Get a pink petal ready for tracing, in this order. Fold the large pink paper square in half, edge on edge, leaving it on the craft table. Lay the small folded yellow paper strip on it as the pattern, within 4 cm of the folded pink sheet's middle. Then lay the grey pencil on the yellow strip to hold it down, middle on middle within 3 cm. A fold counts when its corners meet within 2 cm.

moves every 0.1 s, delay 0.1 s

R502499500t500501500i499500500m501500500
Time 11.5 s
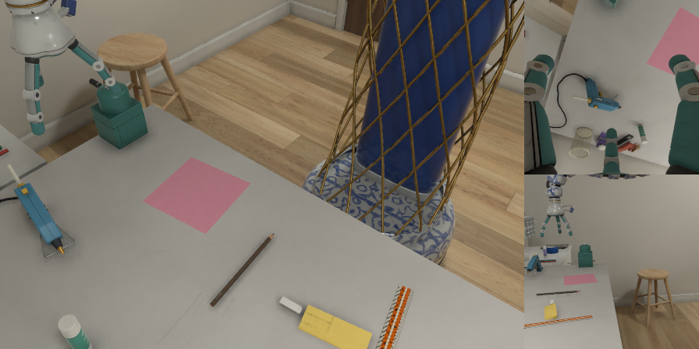C544 R417604401500600500577500436142t500418647i571541647m429541647e461526451

R509503502500505500500t500512500i490494500m510494500e504504501
R519506503501512500500e515507502
R528509505501518500500t500511499i491495499m509495499e523509505
R534510504501521500500t500507499i491495499m509495499e529512502
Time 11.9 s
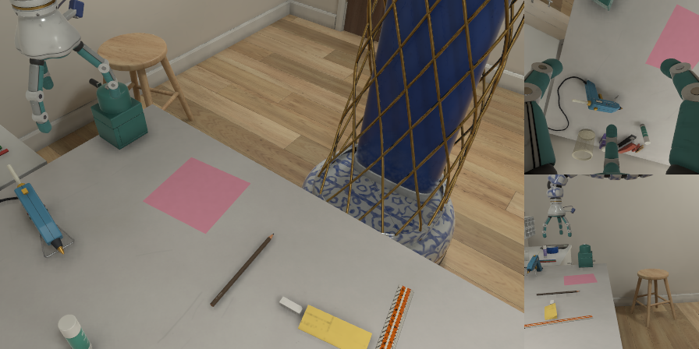C544 R421606402500600500572500431126t500429647i561535647m439535647e463527452

R534510504501522501500t500506500i497498500m504498500
R535511504501523500500t500505500i496497500m504497500
R534510505501524500500t500497501i495497501m505497501
R535511505501524500500t500503502i486492501m514492501
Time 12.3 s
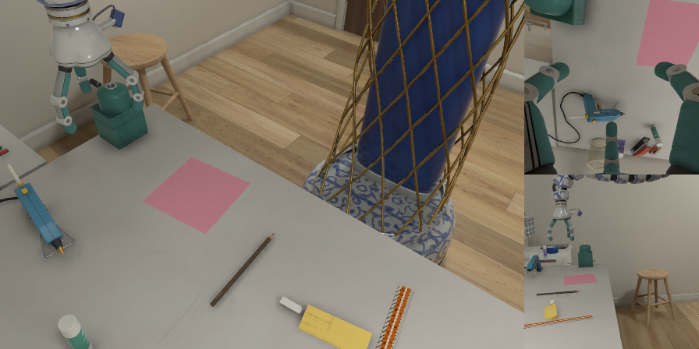C544 R431610403500600501553501415112t500436647i556532647m444532647e474532451

R535511505501523501500t500502500i499500500m501500500
R535512506502523500500t500507500i494497500m506497500
R535512506502523500500t500501499i506504499m494504499
R536513506502523500500
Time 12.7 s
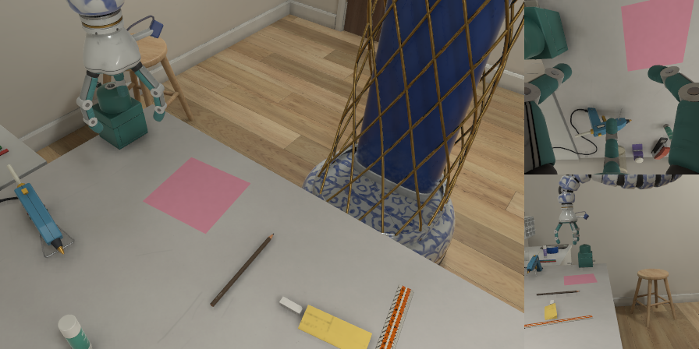C544 R442613405500600502528501404100t500439647i549528647m451528647e490539448

R535512505502523500500
R534511505501523501500
R535512505501523500500
R535512506501523501500
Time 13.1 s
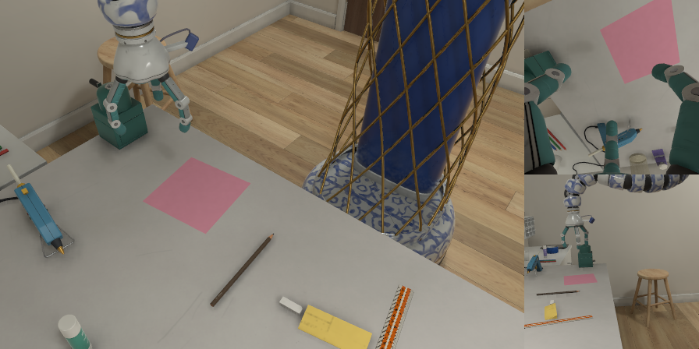C544 R455619407501600503499503400108t500438647i554531647m447531647e506545446

R535511505502523500500
R536512505502523500500
R535512505502523500500
R534511505501523501500
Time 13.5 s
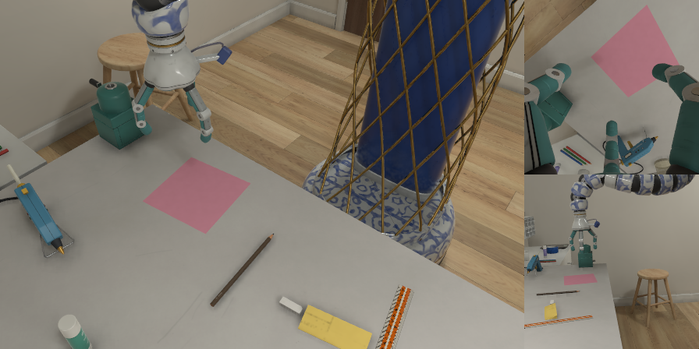C544 R465622409502600504476504403108t500438647i554531647m446531647e514548446

R533511505501522501500
R532511504501521500500
R525509504501516500500
R515504503501510500500
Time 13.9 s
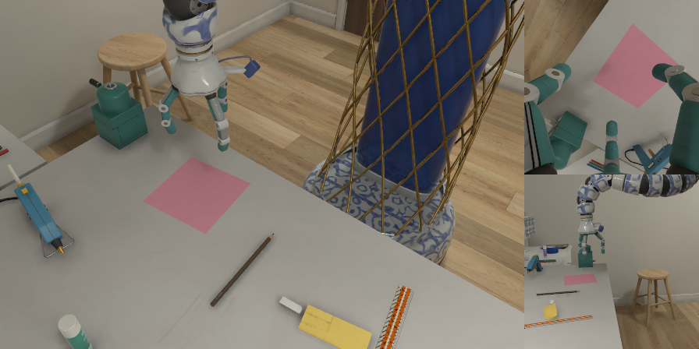C544 R475626410502600504453505412108t500438647i554531647m446531647e525551446

R507501501
hold
hold
hold
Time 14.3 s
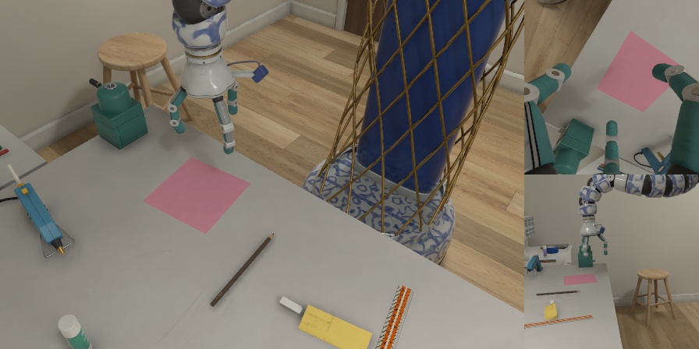C544 R477627410503600505448506415108t500438647i554531647m446531647e528551446

hold
hold
R502498500
hold
R502498500
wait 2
R501500500
R501505500e500502500
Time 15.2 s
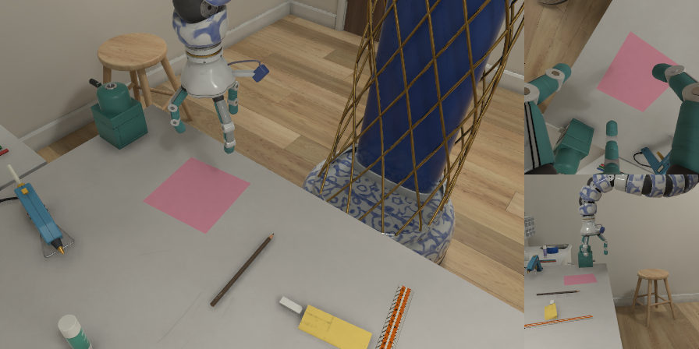C544 R478626410503600505448506415108t500438647i554531647m446531647e529551446

R501513500e499509500
R501522500e500519500
R501528501e499526501
R501527500e500527500
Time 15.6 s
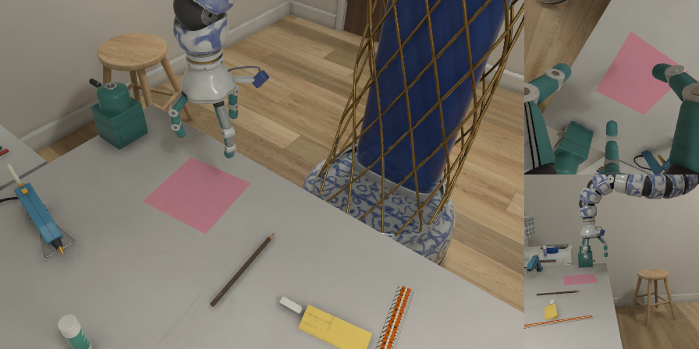C544 R478630410503600505448506415108t500438647i554531647m446531647e528554446

R501526500e500526500
R501524500e500524500
R501522500e500522500
R501517500e501519499
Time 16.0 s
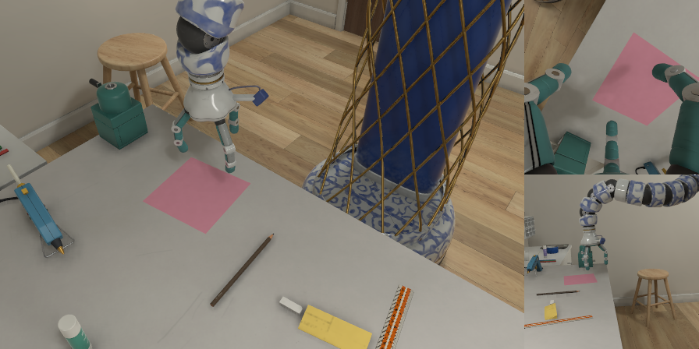C544 R478639410503600505448505415108t500438647i554531647m446531647e528563447

Re501513498
hold
hold
hold
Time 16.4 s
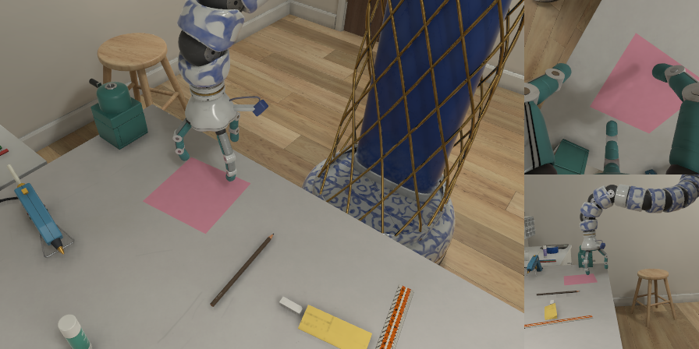C544 R478644410503600505448505415108t500438647i554531647m446531647e528568446

hold
R506509508
R510518515
R512523519
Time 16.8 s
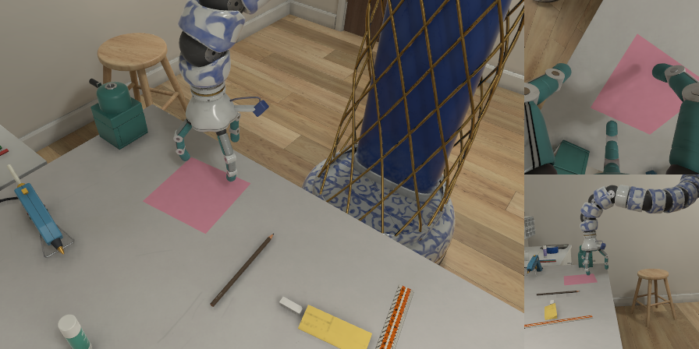C544 R479646412503600505448505415108t500438647i554531647m446531647e530569447

R511521517
R509515512
hold
R502502502
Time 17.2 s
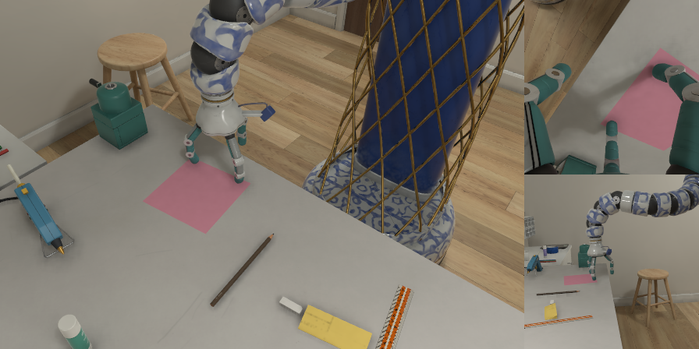C544 R481652417503600505448506415108t500438647i554531647m446531647e533573450

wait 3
R501500500
R501501500
hold
R501501500
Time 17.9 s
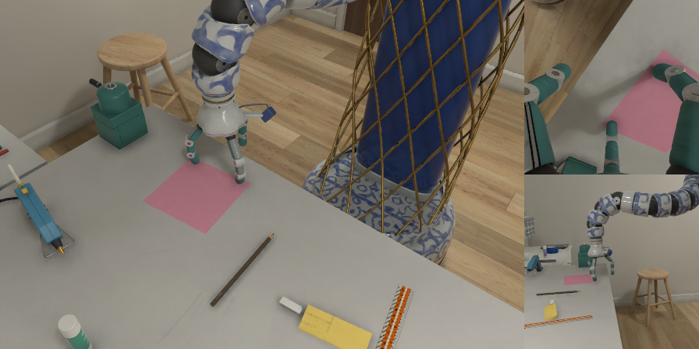C544 R481652417503600505448506415108t500438647i554531647m446531647e534573450

hold
hold
R501501500500500500500
Rm499500500
hold
hold
hold
R501499500
R501498501
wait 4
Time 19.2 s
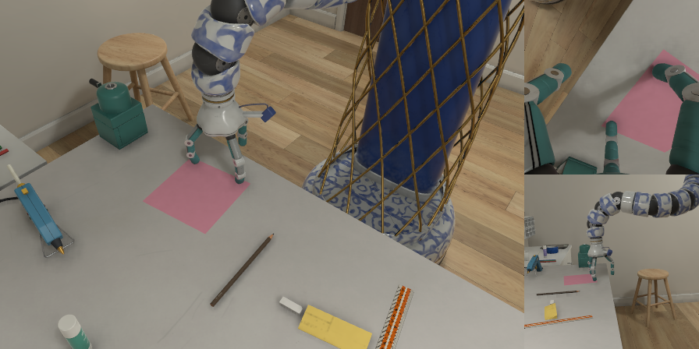C544 R481652417503600504448505415109t500438647i554531646m446531647e534573450

R501500499t500506500i495497500m505497500
R501502499t500512500i489494500m511494500
Ri489494500
R500501499t500507500i489494500m511494500
R500501498t500504499i489494500m511494500
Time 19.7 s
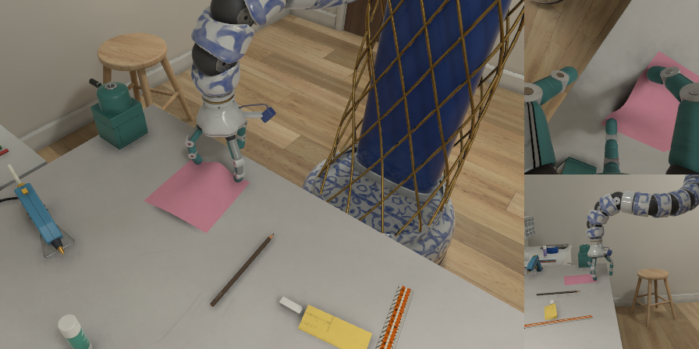C544 R481652416503600504448505415089t500449647i546527646m454526646e534573450

Ri489494500m511494500
R500501499t500505500i490494500m511494500
R500501499t500511500i490494500m510494500
Rt500512500i490494500m510494500
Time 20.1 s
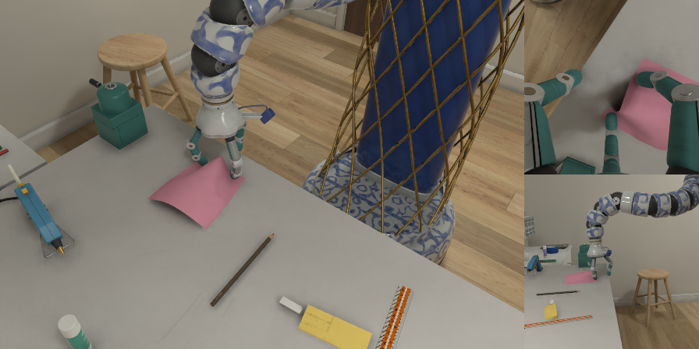C544 R481652416503600504448505415069t500453646i535520646m465520646e533573450

R500501499t500512500i490494500m510495500
R500500499t500512500i496498500m505498500
R500500499t500510500i496498500m504498500
R500500499t500505500m503499500
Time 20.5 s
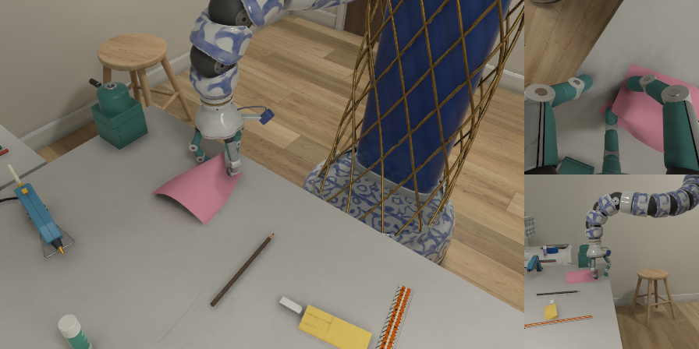C544 R480652415503600504448505415046t500467646i526514646m474515646e532573450

R500500499t500501500i499500500m501500500
R500500499t500505498i493496498m507496498
R500500499t500510496i487493495m513493495
R500500499t500514495i483490493m517490493
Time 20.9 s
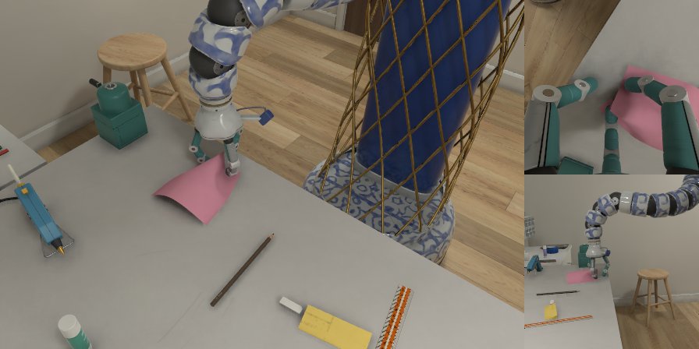C544 R480653415503600504448505415039t500472646i523513646m476513646e532573450

R500499498t500511496i486492494m514492494
R500499498t500493503i509505504m491505504
R499499498t500489505i515509507m486509507
Rt500489505i516510507m485509507
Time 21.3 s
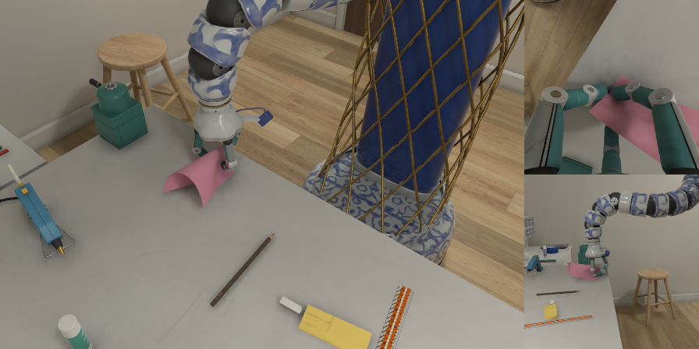C544 R480653414503600505448505415009t500484642i509505641m490505641e531573449

R500500499i507504502m494504502
R500500499t500499500i503502501
R500501498
hold
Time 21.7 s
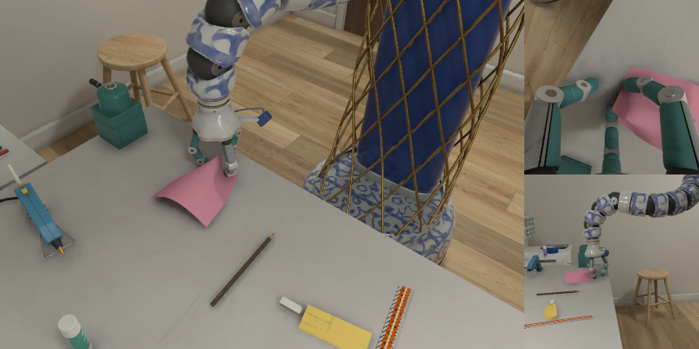C544 R479652413503600504448505415037t500473647i523513646m477513646e530573449

Rm499501501
hold
Ri501502501
hold
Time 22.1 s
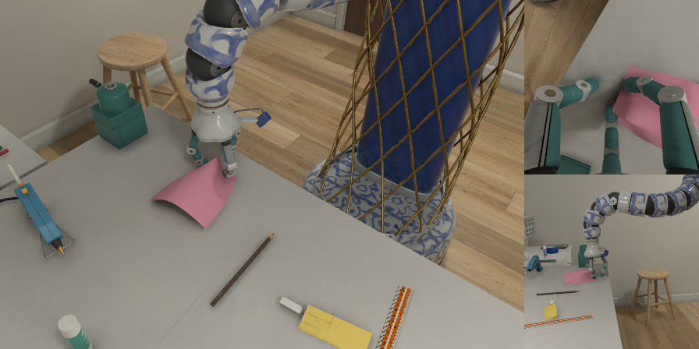C544 R479652413503600504448505415037t500474646i523513647m477513647e530573449

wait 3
Rt500504500i496498500m504498500
R502501500
R501501499t500504500i496498500m505498500
R501501499500500501500t500504500i496498500m504498500
Rt500504500i496498500m504498500
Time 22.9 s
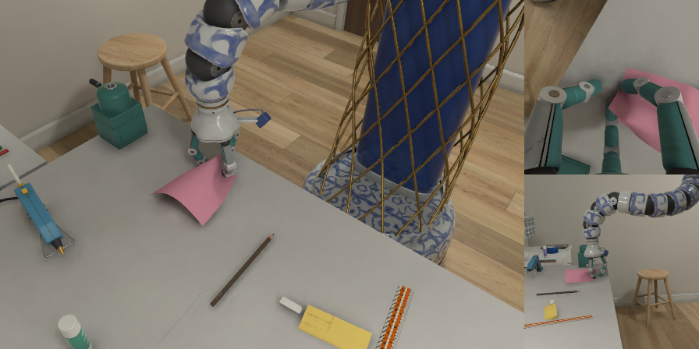C544 R479652413502600504448505415027t500478646i519511646m482510646e530573449

Rt500504500i496498500m504498500
R501501499t500504500i496498500m504498500
Rt500504500i497498500m504498500
Rt500504500i497498500m504498500
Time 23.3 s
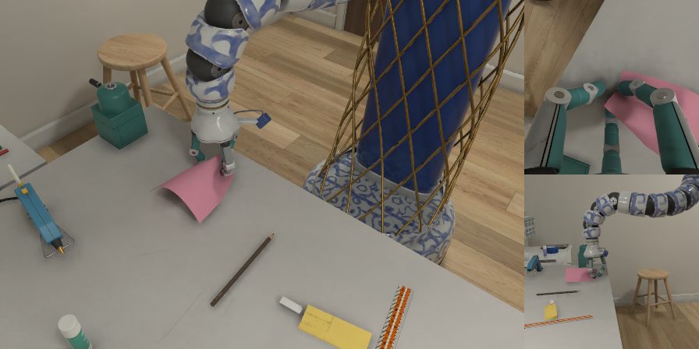C544 R479653412502600504448504415018t500483646i515508646m486508646e530573449

R501500499t500504500i497498500m504498500
Rt500504500i497499500m504498500
R501500499501500500500t500504500i497499501m504498500
Rt500504500i497499501m504498500
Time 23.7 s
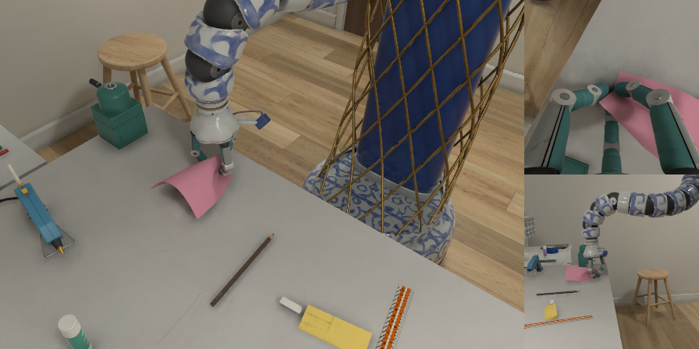C544 R478653412502600504448505415008t500488646i511506646m490505646e529573449

Rt500505500i497499500m504498500
Rt500505500i496498500m505498500
Rt500505500i495498500m505497500
R502501500t500506500m505497500
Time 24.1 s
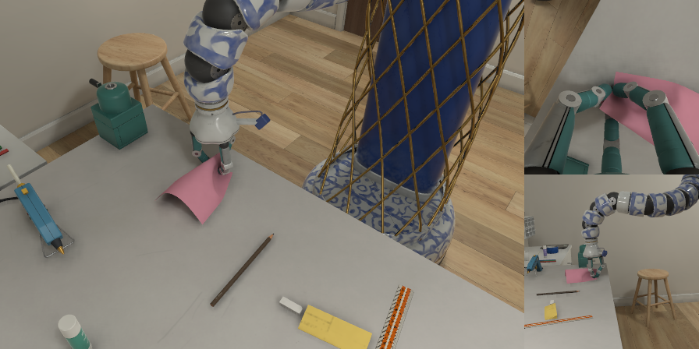C544 R478652412502600505448505415002t500492647i509505647m493504648e529573448

Rt500506499i497499500m506497499
Rt500503498i497499498m504498498
Rt500509495i489494494m511494493
Rt500514492i483490490m518491489
Rt500518490i479488486m522489485
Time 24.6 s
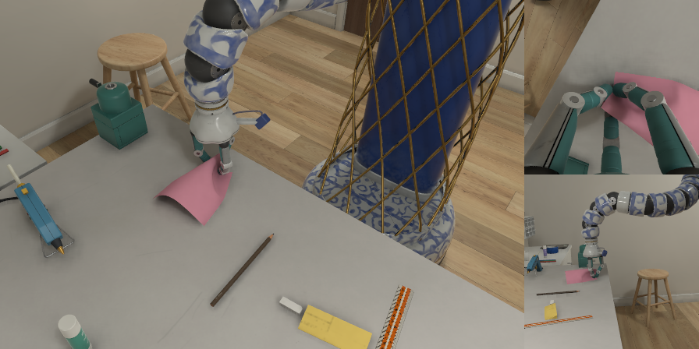C544 R478652412502600505448505415000t500493648i508505647m494502648e529573448

hold
hold
R505498499498501497500
R508494496496503494500
R510490494494504491500
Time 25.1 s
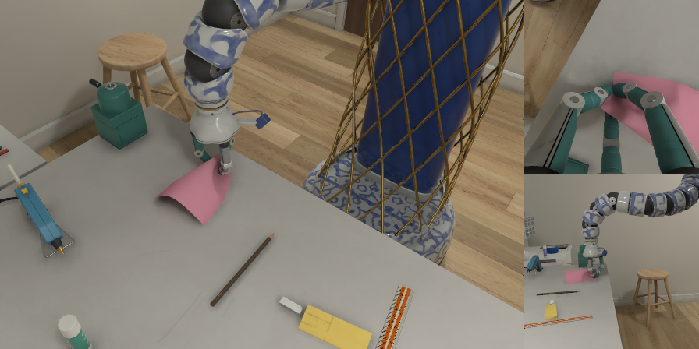C544 R479652411505600503447505415000t500494647i508505647m494502648e528573449

R510488493493504490500
R510487493493505489500
R511488493492504488500e488498506
R513491492491503487500
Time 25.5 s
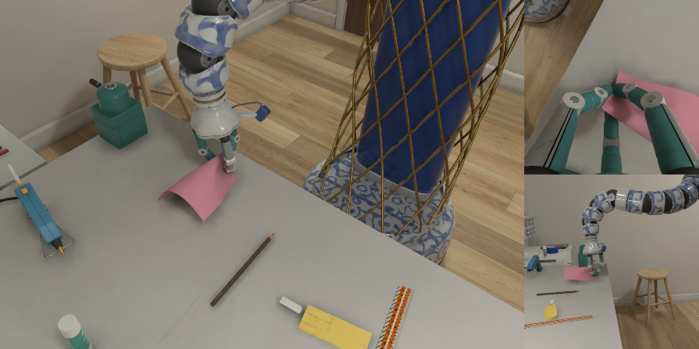C544 R483648409516599495443505418000t500494647i508505647m494502648e525570450

R516495490489502485500
R518498487488501483500
R518499487487500482500
R518499487487500482500
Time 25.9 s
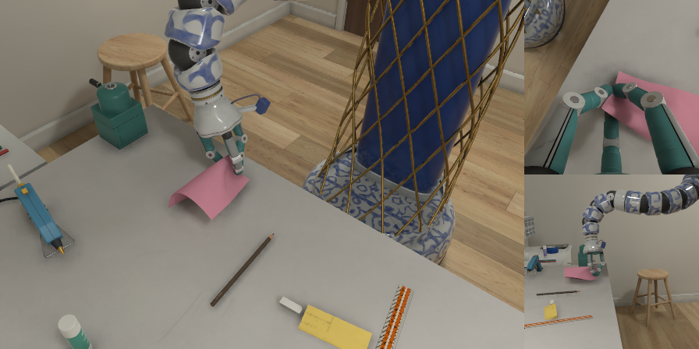C544 R488647405531594484443505418000t500494647i508505647m494503648e521571452

R517499487487500482500
R518499487486500482500
R519499487486500482500
R519499488486500482500
